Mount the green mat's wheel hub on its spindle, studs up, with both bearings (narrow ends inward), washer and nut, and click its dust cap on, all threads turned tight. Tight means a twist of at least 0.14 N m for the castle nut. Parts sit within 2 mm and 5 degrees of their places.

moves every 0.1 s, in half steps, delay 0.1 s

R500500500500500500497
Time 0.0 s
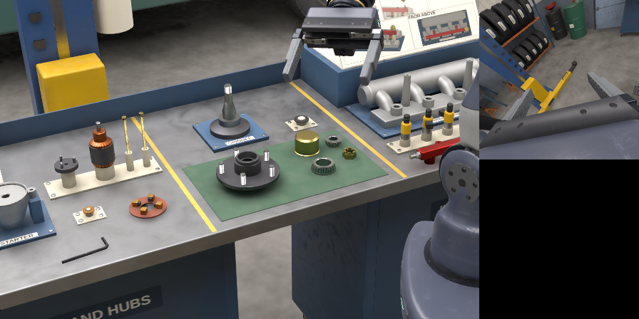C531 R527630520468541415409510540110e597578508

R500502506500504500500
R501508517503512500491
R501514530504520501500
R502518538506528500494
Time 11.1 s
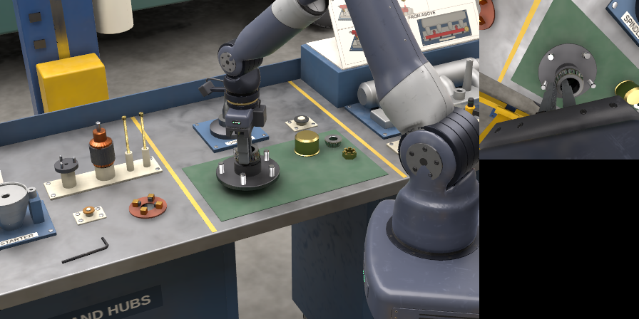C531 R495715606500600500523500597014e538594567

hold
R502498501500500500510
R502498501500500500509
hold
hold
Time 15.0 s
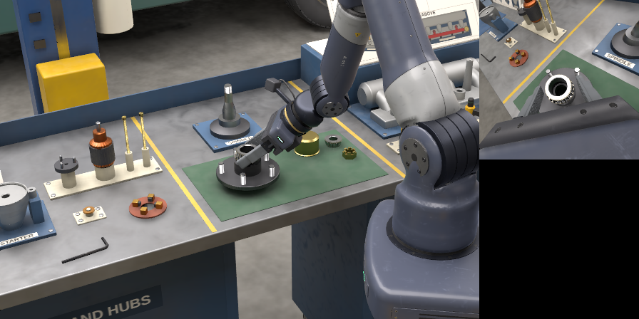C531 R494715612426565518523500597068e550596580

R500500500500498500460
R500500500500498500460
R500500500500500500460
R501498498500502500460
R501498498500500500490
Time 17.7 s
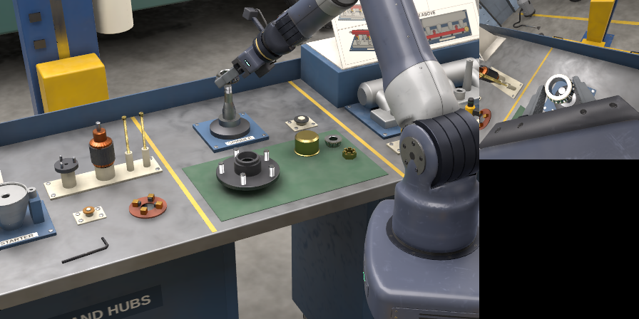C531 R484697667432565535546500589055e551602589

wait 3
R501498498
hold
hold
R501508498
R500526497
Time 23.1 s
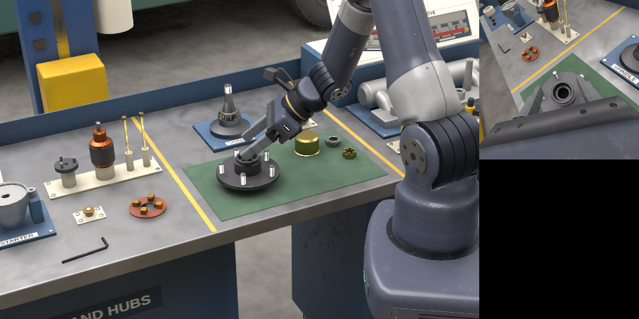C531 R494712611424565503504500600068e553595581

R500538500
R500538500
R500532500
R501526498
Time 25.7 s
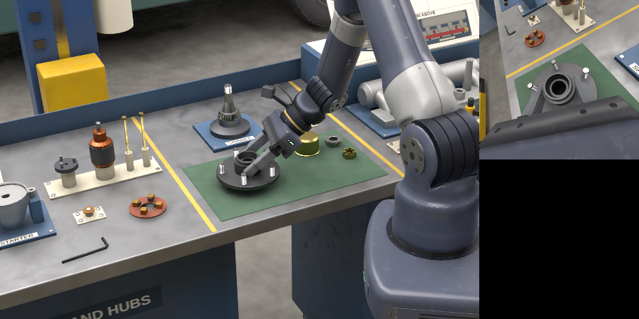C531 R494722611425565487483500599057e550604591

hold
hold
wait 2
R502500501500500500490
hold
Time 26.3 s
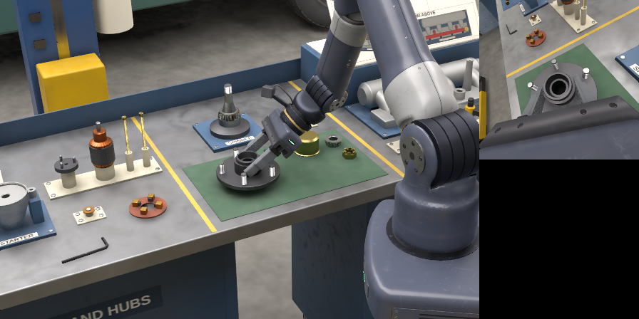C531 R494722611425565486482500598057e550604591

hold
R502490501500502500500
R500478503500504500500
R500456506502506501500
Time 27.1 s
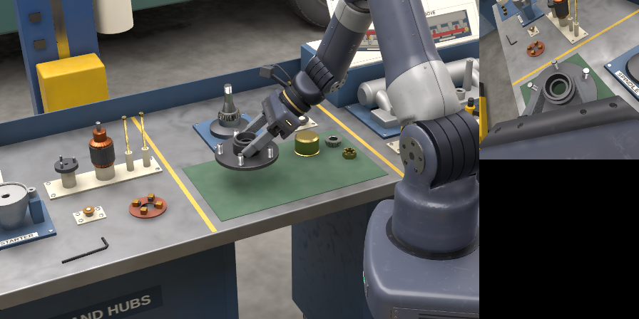C531 R494706614425566493491500600057e555594580

R493424539500518503500
R490434552500520503500
R490442562500522503500
R489452575502524501500
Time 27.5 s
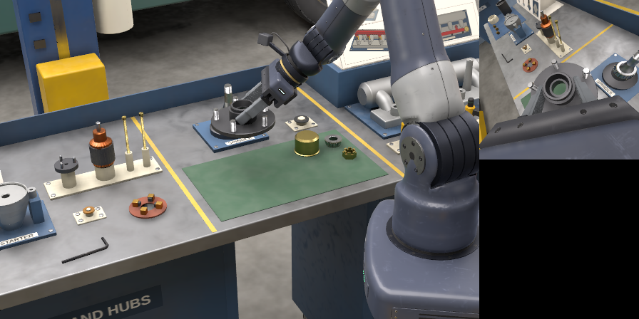C531 R492693625424565505506500600057e559589573

R487458583502524501500
R485462589500526503500
R487462593502528504500
R488462589503526503500
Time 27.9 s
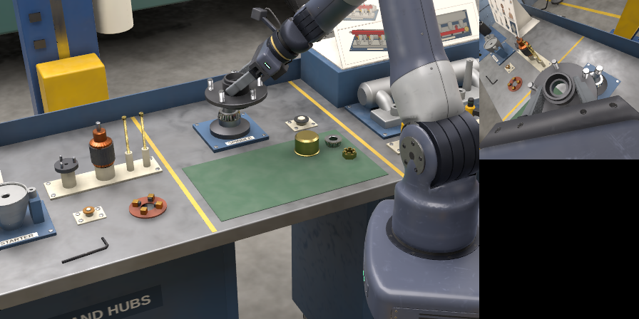C531 R488686647427565521528500596057e557591576

R489464585502524501500
R489472572502522501500
R492482562502520501500
R494494545502514501500
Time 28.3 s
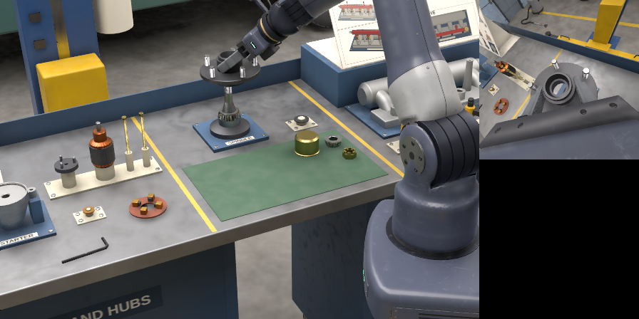C531 R485683661431566531542500591057e555594580

R497504531503508503500
R499508520503506503500
R502506510
hold
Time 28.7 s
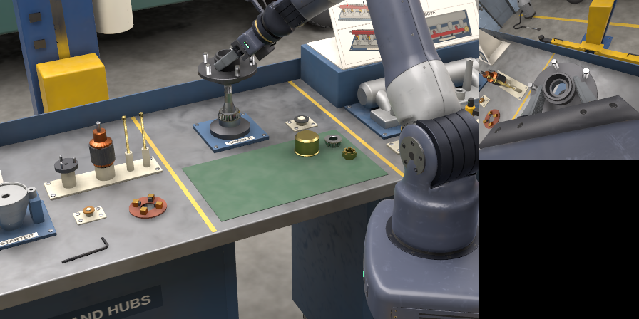C531 R484686667433565535546500589057e553597584

R506492500
hold
hold
hold
hold
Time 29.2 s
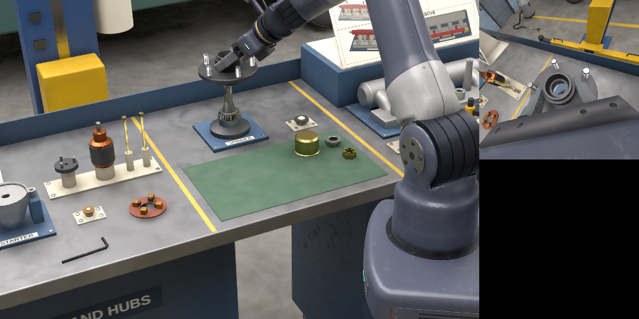C531 R485687667433565535546500589057e553597584

R504488495
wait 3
R503494497
R501504496500502503500
R501520496
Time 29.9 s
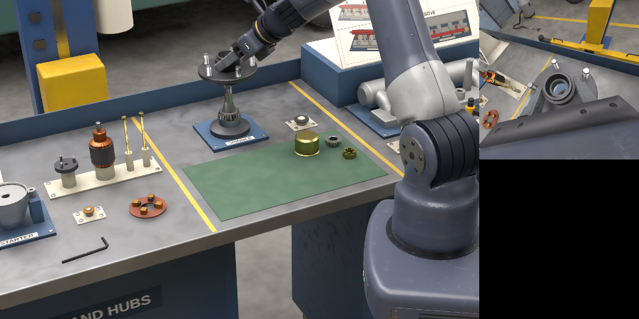C531 R485687667433565535546500589057e553598585

R503534497
R504544495
R505552497
R504552495
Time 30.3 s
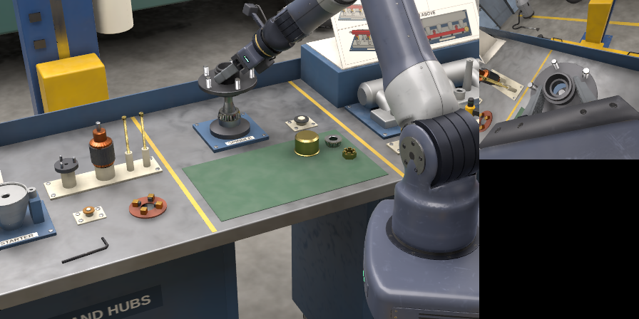C531 R484699667433565536547500588057e550603590

R504546495
R504536495
R504524498
R504516498
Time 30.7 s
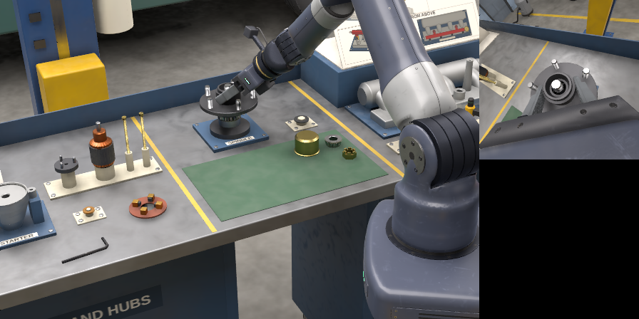C531 R484710667433565536547500588057e548608594

R504510495
R504504495
hold
hold
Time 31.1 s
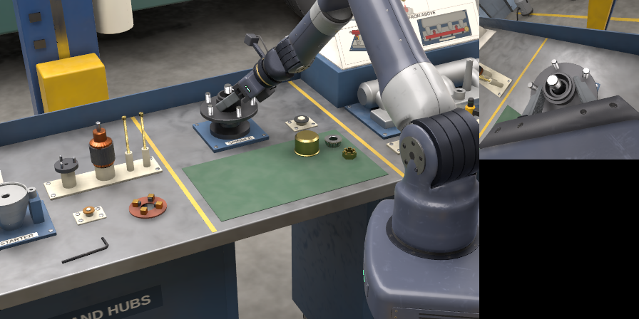C531 R484711667432564536547500588057e547609596

R503506497500498500510
R504504495
hold
R504500495
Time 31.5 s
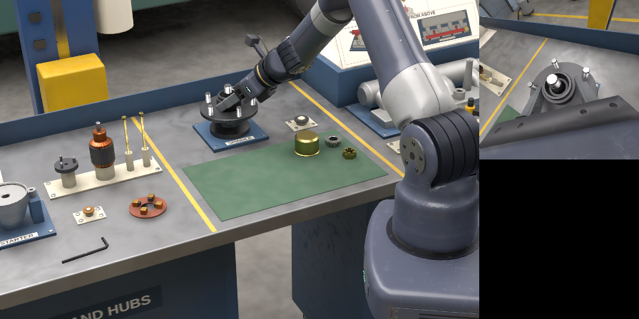C531 R485712667432564535546500589067e548610596

hold
hold
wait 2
R503478497
R505456497
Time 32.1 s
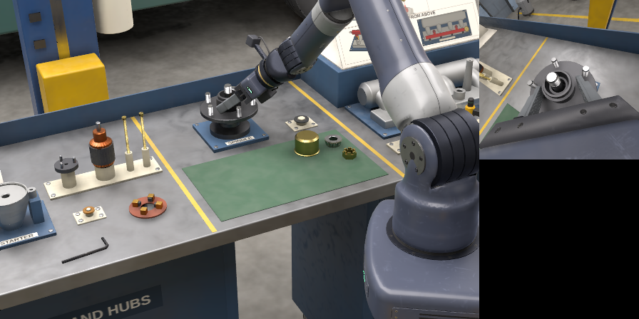C531 R485712667432564535546500589067e548608595

R512438495
R521436491500500497497
R534452484500498497497
R550478482498494496500
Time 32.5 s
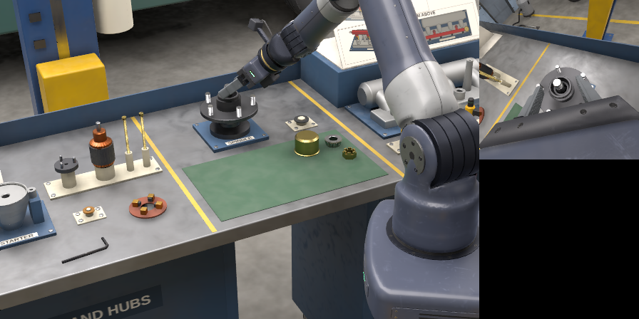C531 R490698665433565535546500589064e553600588

R568506479498492496500
R582524475497490495495
R591534470497488495500
R597538469497488495500
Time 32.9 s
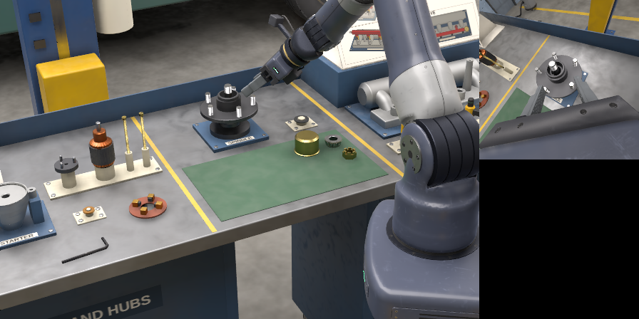C531 R507702659433568528539500592059e561598589

R597538469498490493500
R597538469498490493495
R594540469498488493500
R593540471496488492500
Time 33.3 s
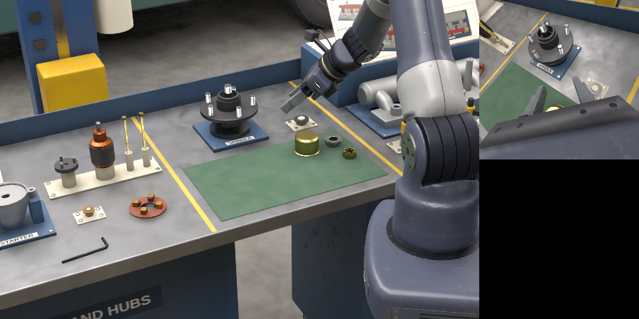C531 R528711653434572522531499595054e571599591

R582540475497490495500
R565540479498492496500
R543536484
R523528491500498497497
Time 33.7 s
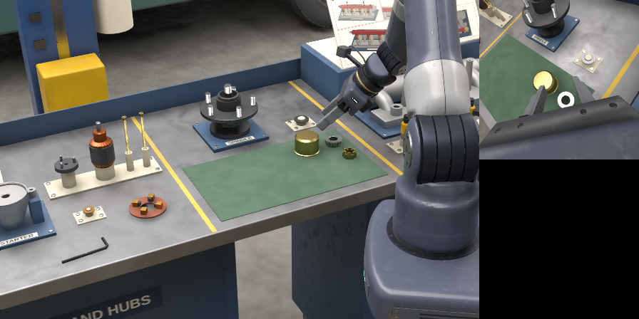C531 R542719648435574517526500597054e579602596

R511516496500498497497
hold
hold
hold
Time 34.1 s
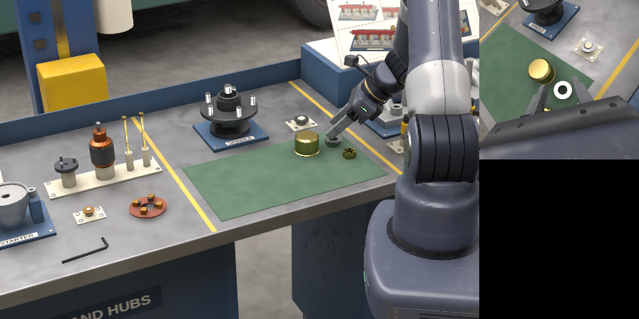C531 R544722648435575517525500597051e580603597

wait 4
R498500499
R497502500
hold
hold
hold
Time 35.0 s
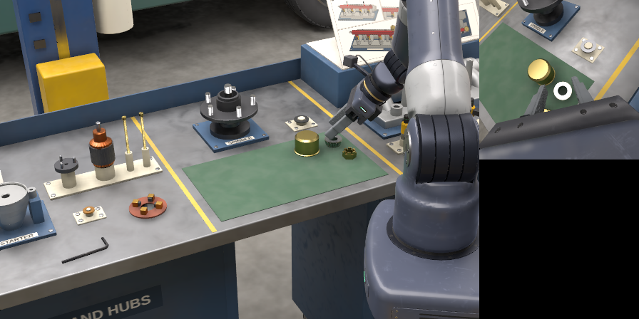C531 R543722648435575517525500597051e579604597

R502510501
R502520501
R502522501
R500518500
R500510500
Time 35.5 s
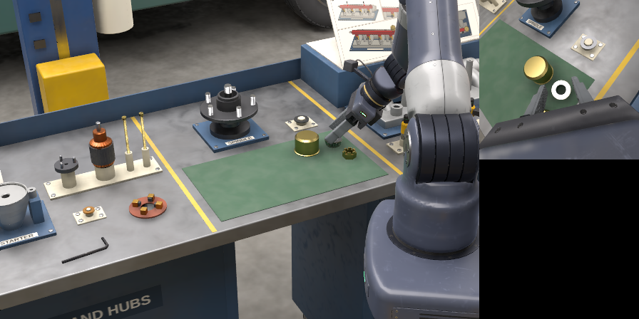C531 R544726648436575517525500597051e580607600

hold
hold
R500498497500500500460
R500498497500500500460
R498498499500500500460
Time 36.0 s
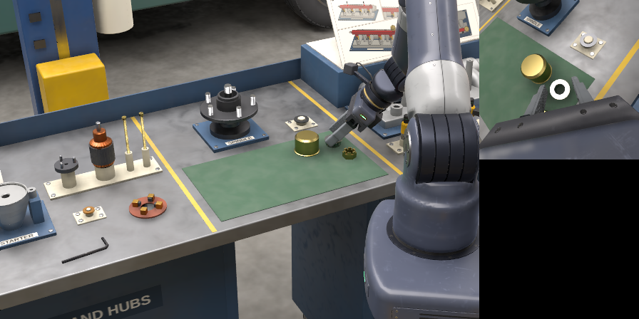C531 R544727648435575517525500597046e580607600

R500500500500500500460
R500500500500500500490
R501500498500500500490
R500500500500500500490
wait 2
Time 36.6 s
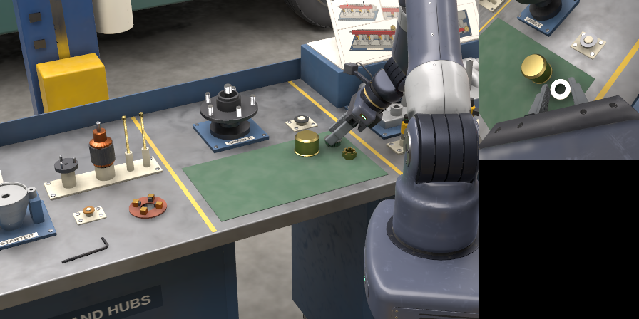C531 R544727648435574516525500597040e580607600

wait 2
R496478499500502500500
R489452501500504500500
R478428505500506500500
R465416510500508500500
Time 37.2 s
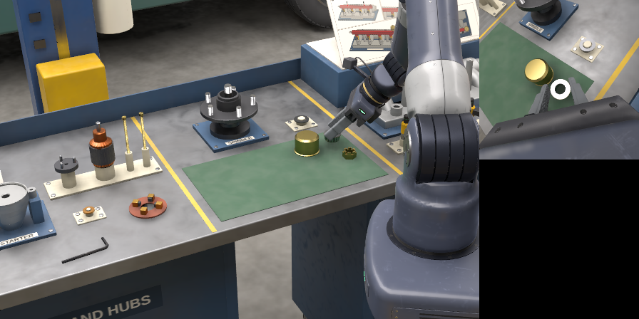C531 R541718649436575518527500596040e578601594

R443420515500508500500
R425434521502508501500
R411452527502510501500
R402462530500510500500
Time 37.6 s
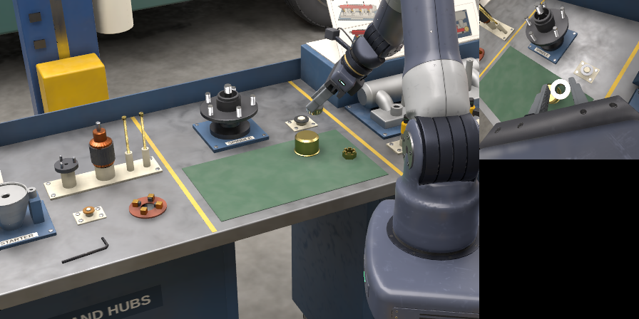C531 R529704653437574522533500594040e570595586

R399468530500510500500
R399470530502510501500
R399470530502510501500
R403470528502510501500
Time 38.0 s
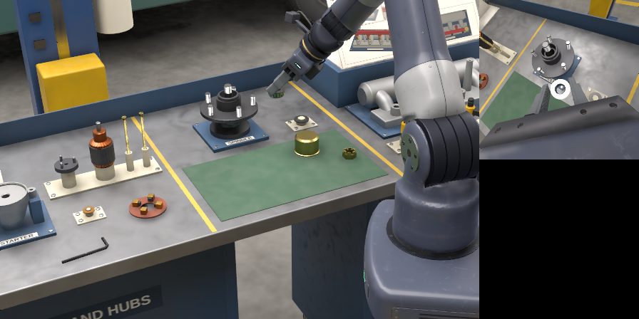C531 R506698660439575526540500592040e559596585

R413474526502508501500
R423482524502508501500
R443494518
R463502510500504500500
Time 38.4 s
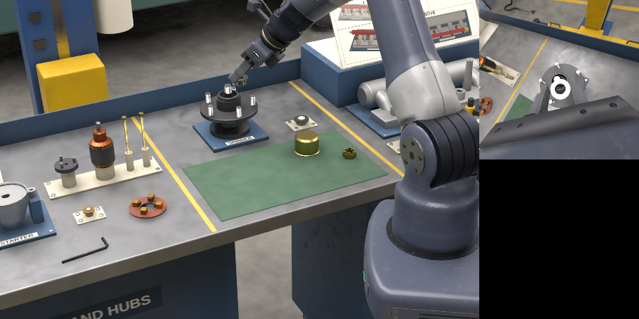C531 R487693666441574531546500589040e551599586

R483502504
R496500499
hold
hold
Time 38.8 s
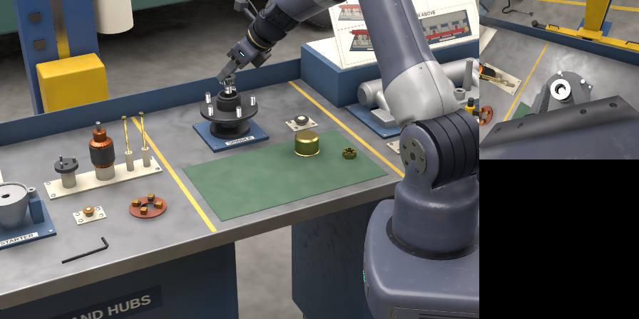C531 R484694667441575531547500588040e550600587

hold
hold
hold
R503498500
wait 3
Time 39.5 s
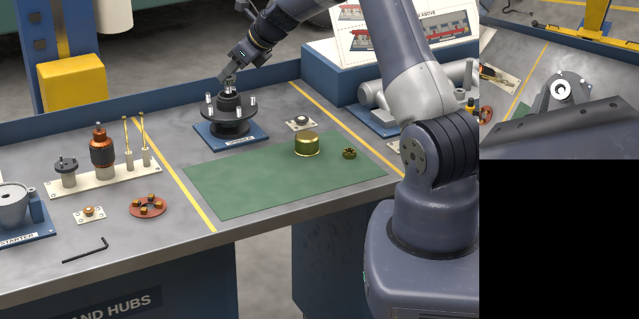C531 R485694667441575531547500589040e550600587

R500500497
R500506497
R500510497
R501510498
R501508498
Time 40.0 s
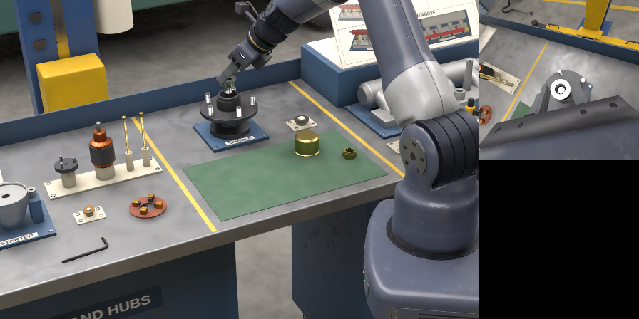C531 R484696667441575531546500589040e549601588

R501508498
R501508498
R501508498
R501508498
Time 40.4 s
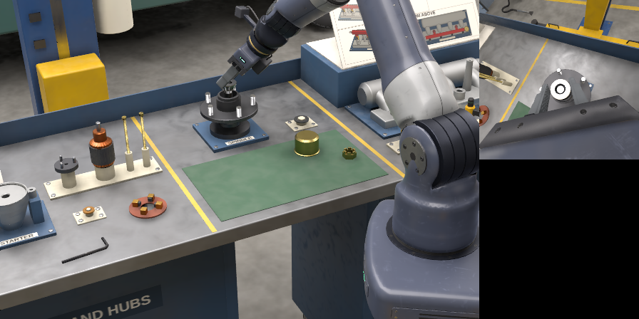C531 R485698667441575531547500589040e549602588

R501510498
R501510498
R501510498
R501508498
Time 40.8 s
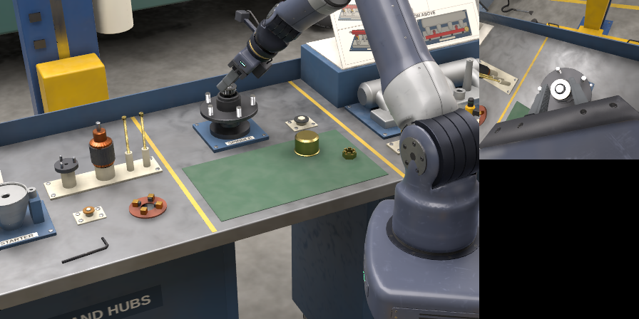C531 R485701667441575531546500589040e549603590

R501508498
R501508498
R501510498
R501510498
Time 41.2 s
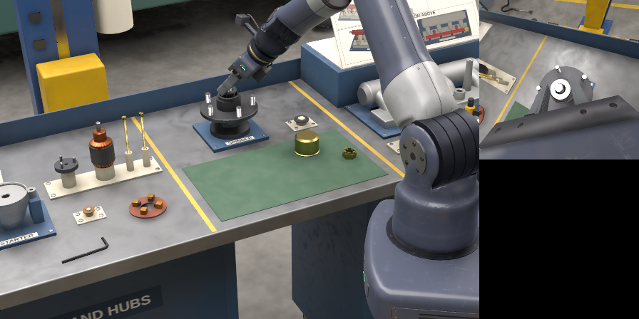C531 R485703667441575531546500589040e548604590

R501506498
hold
R501500498
hold
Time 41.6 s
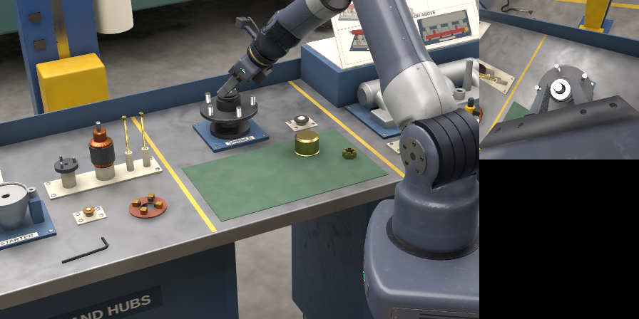C531 R485704667441574531547500588040e548605591

R501500498500500500510
hold
hold
hold
hold
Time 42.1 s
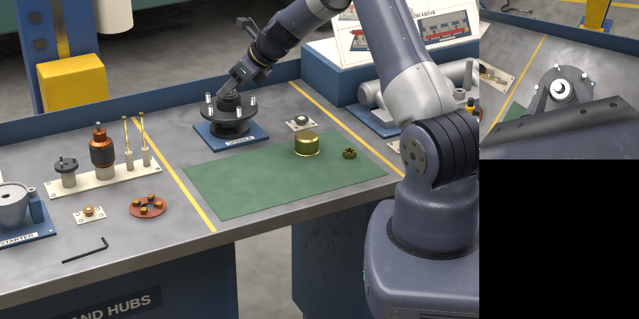C531 R485704667441575531547500588050e548605591

hold
R504480498
R505458497
R508442496
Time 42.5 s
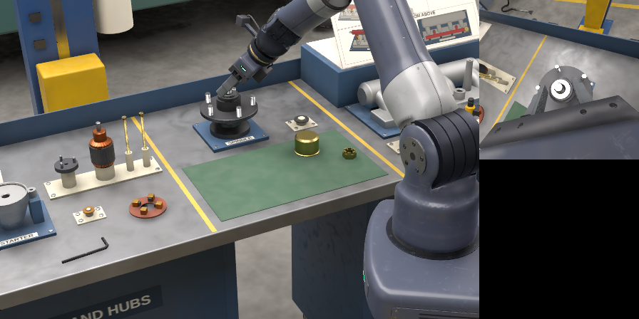C531 R485700667441575531547500588050e549602589

R513438498
R521450500502500501500
R530472502
R540502505502502504500
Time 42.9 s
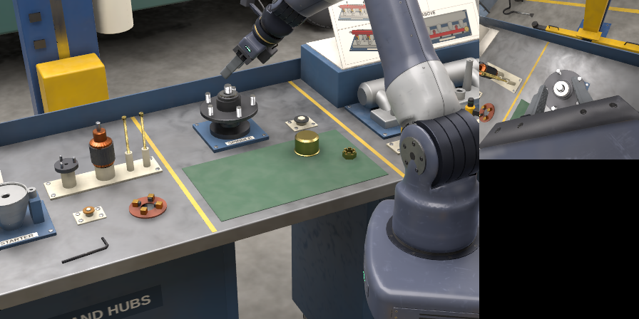C531 R491690667440574532547500588050e553598585

R549526510
R562548513502502504500
R568560516503502505497
R572568517503504505500
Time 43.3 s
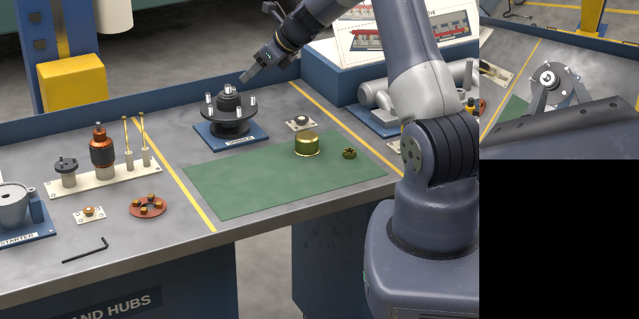C531 R502699670438571534548500588048e558600590

R571564515503504505500
R574566515503502505500
R569564514503502505500
R559554513503502505500
